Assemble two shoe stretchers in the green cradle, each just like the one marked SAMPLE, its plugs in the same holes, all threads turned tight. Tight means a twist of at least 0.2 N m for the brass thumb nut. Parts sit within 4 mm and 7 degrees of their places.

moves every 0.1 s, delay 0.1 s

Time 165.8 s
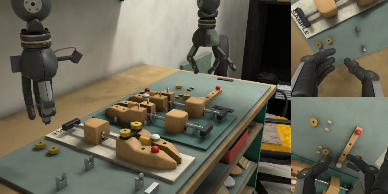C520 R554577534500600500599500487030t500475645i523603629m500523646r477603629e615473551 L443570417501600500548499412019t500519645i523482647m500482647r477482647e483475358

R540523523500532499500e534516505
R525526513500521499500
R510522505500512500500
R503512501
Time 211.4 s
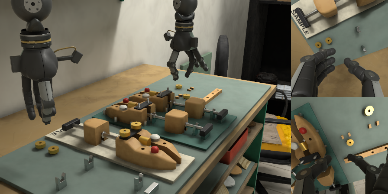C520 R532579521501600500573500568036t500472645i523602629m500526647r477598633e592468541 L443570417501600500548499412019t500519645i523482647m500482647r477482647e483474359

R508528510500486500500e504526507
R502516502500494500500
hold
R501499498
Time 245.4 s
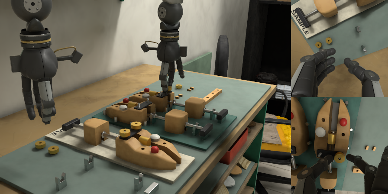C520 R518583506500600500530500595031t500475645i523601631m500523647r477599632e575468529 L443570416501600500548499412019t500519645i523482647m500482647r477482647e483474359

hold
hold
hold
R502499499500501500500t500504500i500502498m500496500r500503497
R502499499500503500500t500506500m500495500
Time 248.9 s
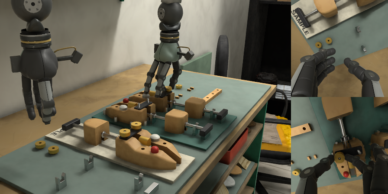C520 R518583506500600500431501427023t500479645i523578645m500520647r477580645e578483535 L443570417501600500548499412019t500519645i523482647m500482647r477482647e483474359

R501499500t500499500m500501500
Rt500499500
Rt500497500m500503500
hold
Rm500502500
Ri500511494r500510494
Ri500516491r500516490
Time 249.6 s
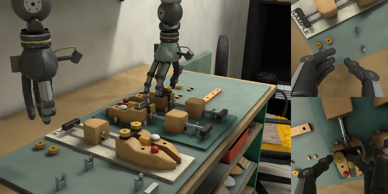C520 R518583506500600500431501427029t500476645i523578645m500523647r477580645e578483535 L443570417501600500548499412019t500519645i523482647m500482647r477482647e483474359

Ri500520488r500517489
Ri500514490r500513491
Ri500510492r500509493
Rr500506495
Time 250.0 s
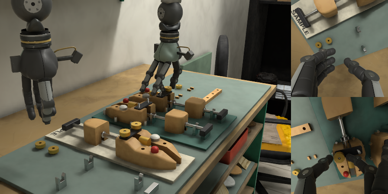C520 R518583506500600500431501427029t500476645i523597634m500523647r477598633e578483535 L443570417501600500548499412019t500519645i523482647m500482647r477482647e483474359

Rt500502500i500504496m500498500
R502500500500498500500t500506500m500495500r500502498
R502500500500497500500m500495500
Rt500506500m500495500
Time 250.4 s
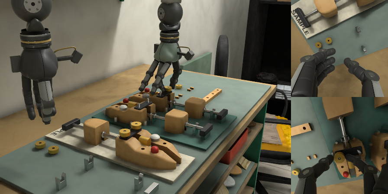C520 R518583506501600500433501426024t500478645i523602629m500520647r477602630e578483535 L443570417501600500548499412019t500519645i523482647m500482647r477482647e483474359

Rt500505499m500493498
Rt500514494i500499502m500478490r500496504
R501500500500501501500t500524489i500496503m500465481r500494505
R501500500500508500500t500527486i500494505m500461477r500494505e499500500
R502499500500515500500i500494505r500494505
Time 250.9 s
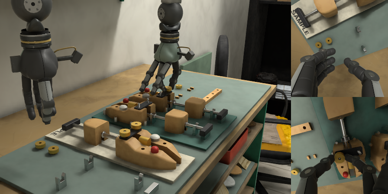C520 R518583506500600500433500426019t500481645i523602630m500518646r477600632e578483535 L443570417501600500548499412019t500519645i523482647m500482647r477482647e483474359

R501499500500518500500i500494505r500494505e497494497
R501499500500519500500i500494505r500493505
R501498500500520500500i500493505
R501499500499519500500i500493504e500502501
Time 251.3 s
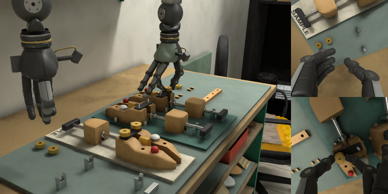C520 R518583505500600500417501445018t500482644i523594636m500518646r477593637e578482535 L443570417501600500548499412019t500519645i523482647m500482647r477482647e483475359

R501499500500516500500i500493504r500495503
R501499500500513500500i500493504r500495503
R502500500500507500500i500493504r500495503
R502499500500503501500i500493504r500496502
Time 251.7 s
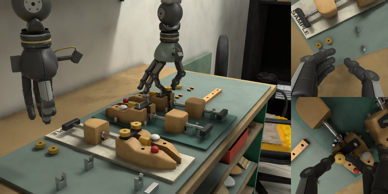C520 R518583505501600500406500466018t500482644i523586641m500518646r477587641e578482535 L443570417501600500548499412019t500519645i523482647m500482647r477482647e483474359

Ri500494503
R501499500i500495502m500461478r500497501
R501499500500501500500r500497501
R501499500500506500500
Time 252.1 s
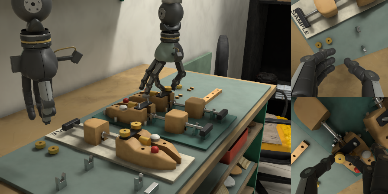C520 R518583505500600500405500469018t500482644i523579645m500518646r477583643e579483535 L443570417501600500548499412019t500519645i523482647m500482647r477482647e483474359

R501499500500511500500r500496502
R501499500500514500500e497497497
R501499500500514500500e497492497
R501499500500511500500
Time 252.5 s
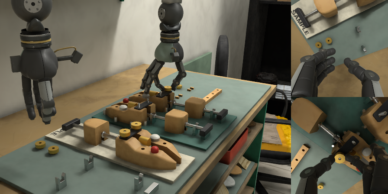C520 R518583505500600500402500481018t500482644i523577645m500518646r477579645e578482535 L443570417501600500548499412019t500519645i523482647m500482647r477482647e483474359

R501499500500508500500
R501499500500505500500
hold
hold
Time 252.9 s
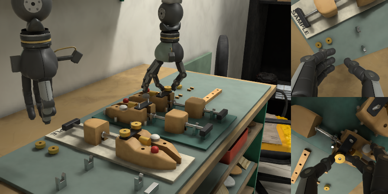C520 R518583505500600500400500493019t500482644i523577645m500518646r477578645e578482535 L443570417501600500548499412019t500519645i523482647m500482647r477482647e483474359

Rt500520491m500470485
Rt500507498m500489497
Rt500499500m500500501
Rm500501500
hold
R502500500t500500499m500500499
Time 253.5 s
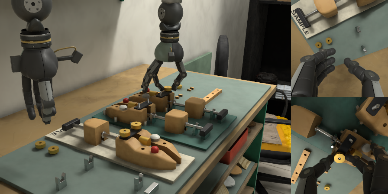C520 R518583506500600500400500493023t500479645i523577645m500520647r477578645e578481535 L443570417501600500548499412019t500519645i523482647m500482647r477482647e483474359

Rt500498499m500502499
Rt500493500i500508496m500506500r500508496
Rt500492500i500514493m500507500r500514492
Rt500494500i500514492m500505500r500517489
Rt500497500i500516490m500502500r500516489
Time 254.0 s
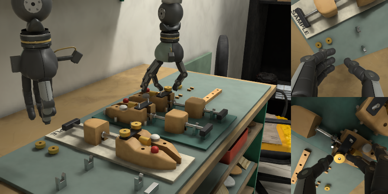C520 R518583505500600500400500494032t500475645i523583642m500524646r477583643e578482535 L443570417501600500548499412019t500519645i523482647m500482647r477482647e483474359

Ri500513491r500511492
Ri500510492r500509494
R501497500r500505496
R501494500i500502498
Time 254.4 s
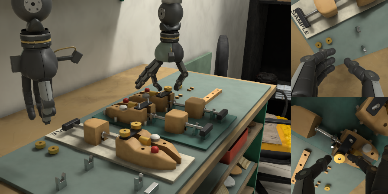C520 R518583505500600500400500494037t500472645i523600631m500526646r477599632e578482535 L443570417501600500548499412019t500519645i523482647m500482647r477482647e483474359

R502485500i500504496
R503477504500498500500i500504496e503478499
R507476519500492500500e509472502
R512480536500486500500e518478509
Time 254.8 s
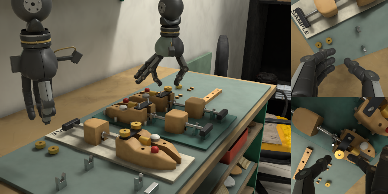C520 R518578506500600500400500492037t500472645i523599632m500526646r477602629e579477535 L443571417501600500548499412019t500519645i523482647m500482647r477482647e483475359

R516487548500480500500e524487514
R517494553500476500500e523496514
R517499555500473500500i500504496e522500513
R517502554500471500500
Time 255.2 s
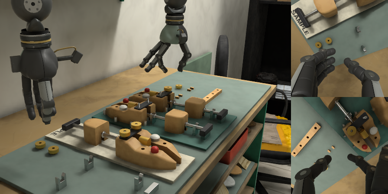C520 R523572524500600500406500465037t500472645i523598633m500526646r477602629e589470541 L443570417501600500548499412019t500519645i523482647m500482647r477482647e483474359

R517509552501472500500
R516516549501473500500
R513526539500476500500i500504496e502520505
R509534528500480500500e498528504
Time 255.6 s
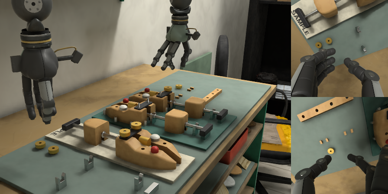C520 R530576547500600500428500430037t500472645i523598633m500526646r477602629e597471545 L443570417501600500548499412019t500519645i523482647m500482647r477482647e483474359

R506534516501487500500
R502526506501492500500
R501513500i500504496
R501503499
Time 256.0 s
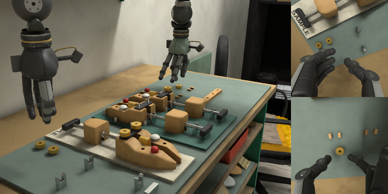C520 R533590555501600499445500416037t500472645i523598634m500526646r477602629e597480546 L443570417501600500548499412019t500519645i523482647m500482647r477482647e483474359

hold
hold
R501506499
R501514499500500501500i500504497
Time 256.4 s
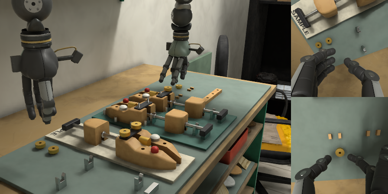C520 R533591555501600500446500416037t500472645i523597634m500526646r477602629e596481546 L443570417501600500548499412019t500519645i523482647m500482647r477482647e483474358

R501516499
R501513499e497516500
R501507498i500504496e498513500
Re498506499
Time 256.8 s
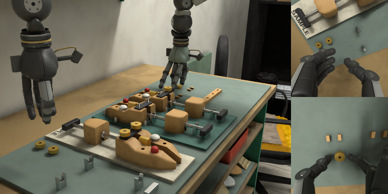C520 R532597555500600500446500416037t500472645i523599632m500526646r477602629e596486546 L443570417501600500548499412019t500519645i523482647m500482647r477482647e483474359

Ri500504497
hold
R501499500t500501500i500503497m500499500
Rt500504500m500496500
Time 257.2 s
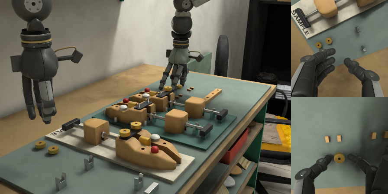C520 R533598555500600500446500416037t500472645i523601630m500526646r477602629e596487546 L443570417501600500548499412019t500519645i523482647m500482647r477482647e483474359

hold
Rt500504500m500496500
Rt500504500m500496500
Rt500504500m500496500
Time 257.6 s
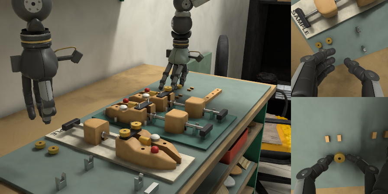C520 R533598555500600500446500416030t500475645i523602629m500523646r477602629e596487546 L443570417501600500548499412019t500519645i523482647m500482647r477482647e483474359

Rt500504500m500496500
Rt500504500m500496500
Rt500504500m500499500
Rt500502500m500496499
Rt500505498i500496504m500490496r500496504
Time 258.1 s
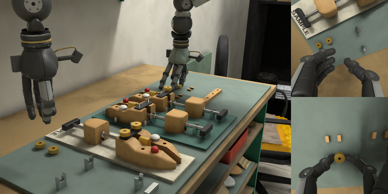C520 R533598555500600500446500416023t500479645i523602629m500520647r477602629e596487546 L443570417501600500548499412019t500519645i523482647m500482647r477482647e483474359

Rt500509497i500494505m500484494r500494505
R501497499500499500500t500509496i500494505m500484494r500494505
R501487498500495500500t500510497i500494505r500494505
R500474496500489500500i500494505m500485495r500494505
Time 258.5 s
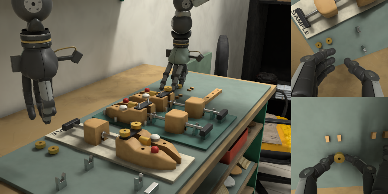C520 R533597555500600500447500415020t500480644i523597634m500518646r477597634e596487546 L443570417501600500548499412019t500519645i523482647m500482647r477482647e483474359

R497461489500479500500t500510497i500493505r500493505
R493454479500470500500
R487457466500462500500
R483467456500456500500i500495503r500496503
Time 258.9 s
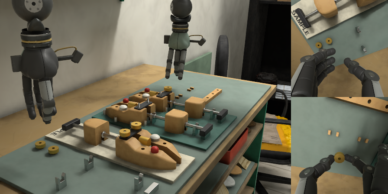C520 R530580549500600500480500402020t500480645i523590639m500518646r477590639e598477546 L443570417501600500548499412019t500519645i523482647m500482647r477482647e483474359

R481479450501453499500i500495503r500495503e473479481
R480489449501453500500e469483478
R480495448500452500500i500496502r500499500e467488476
R481498450499453500500r500499500e468491475
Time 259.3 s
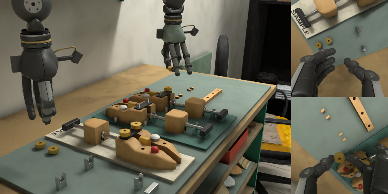C520 R521572527500600501549501413020t500480645i523585642m500518646r477585642e588467539 L443570417501600500548499412019t500519645i523482647m500482647r477482647e483475359

R481499450499453500500i500497501r500498501
R480499448500453500500i500497501r500496502
R479500445500453500500
R479502445500455500500i500496502r500497501
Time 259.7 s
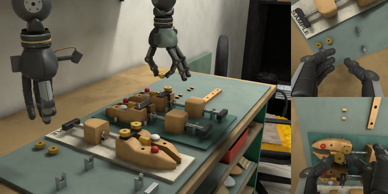C520 R512572505501600500594499466020t500480645i523581644m500518646r477583643e575463528 L443570417501600500548499412019t500519645i523482647m500482647r477482647e483474359

R479504447500461501500
R482506451499468501500r500497501
R488511465499478500500e479506470
R493514478500486500500
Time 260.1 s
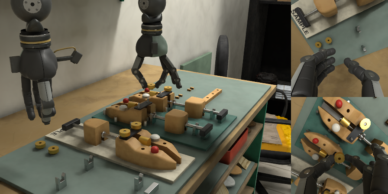C520 R502575483501600500598499519020t500480645i523578645m500518646r477579644e562463512 L443571416501600500548499412019t500519645i523482647m500482647r477482647e483474359

R497509491500494501500
hold
R502499502
hold
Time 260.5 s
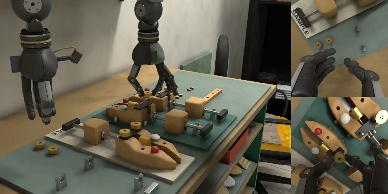C520 R501578480500600500596500528020t500480645i523578645m500518646r477579645e558465507 L443570417501600500548499412019t500519645i523482647m500482647r477482647e483474359

hold
hold
hold
R502500500
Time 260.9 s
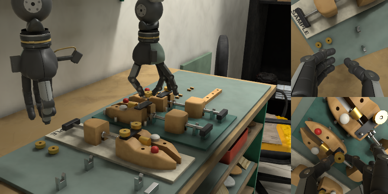C520 R501578480500600500596500527020t500480645i523578645m500518646r477579645e559465507 L443570417501600500548499412019t500519645i523482647m500482647r477482647e483474359

R502501501
R502502501
R502502500
R501502500
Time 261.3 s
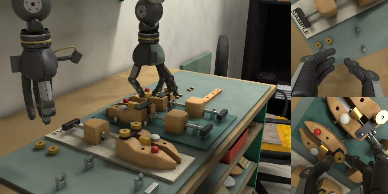C520 R501579480500600500596500527020t500480645i523578645m500518646r477579645e559465507 L443570417501600500548499412019t500519645i523482647m500482647r477482647e483474359

R501503500
R502503500
R502503501
R502504501
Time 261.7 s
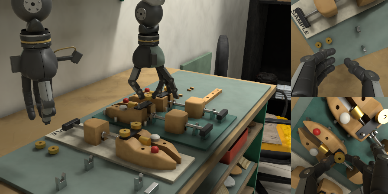C520 R501581480500600500596500527020t500480645i523578645m500518646r477579645e558466507 L443570417501600500548499412019t500519645i523482647m500482647r477482647e483474359

hold
R502501500
hold
hold
R501499500
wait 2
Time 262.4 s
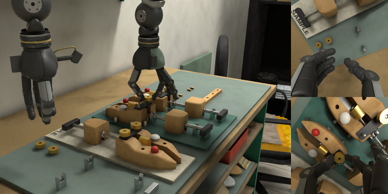C520 R501582480500600500596500527020t500480645i523578645m500518646r477579645e558467507 L443570417501600500548499412019t500519645i523482647m500482647r477482647e483474359

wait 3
R502499500500509500500
R502499500500521500500
R502499501500537500500
R502499501500550500500
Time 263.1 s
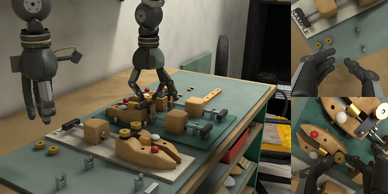C520 R501582480500600500599500513020t500480645i523578645m500518646r477579645e558469508 L443570417501600500548499412019t500519645i523482647m500482647r477482647e483474359

R501499500500554500500
R501499500500556500500
R502499500500556500500e501516506
R502499501500555500500
